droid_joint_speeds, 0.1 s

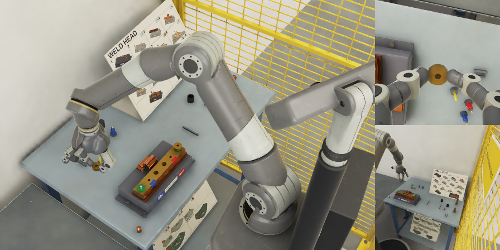R joints 19 35 26 101 -35 55 3, 618 13 152, 2 0 -100, 100 -2 2, 23, tips 0 -24 175, 30 98 175, 0 22 177, -30 98 176. Torso joints 831. Camera -69 748 1446, 29 -59 -75, -89 -45 0

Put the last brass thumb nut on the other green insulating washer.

[0.44, -0.32, 0.35, 0.58, 0.04, -0.25, -1.08, 0.95, 0.000, 0.000, 0.000, 0.000, 0.000, 0.000, 0.000, 0.000, 0.000, 0.000, 0.000, 0.000, 0.000]
